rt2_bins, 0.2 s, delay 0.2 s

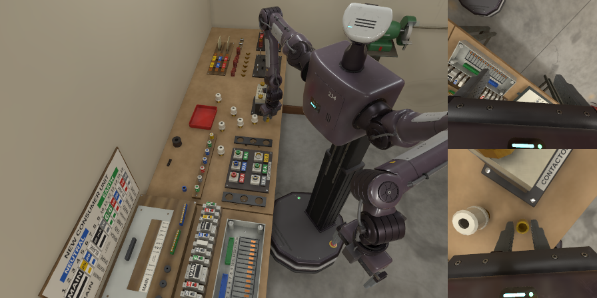R 75 -432 25, 1 -20 -98, -100 -3 0, 28. L 403 480 471, 0 0 -100, 0 100 0, 110. Base. Camera 771 594 1249, -24 -59 -77, -90 43 -5

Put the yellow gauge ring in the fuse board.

0 128 128 130 128 128 128 255 128 128 128 128 128 128 0 128 128 128
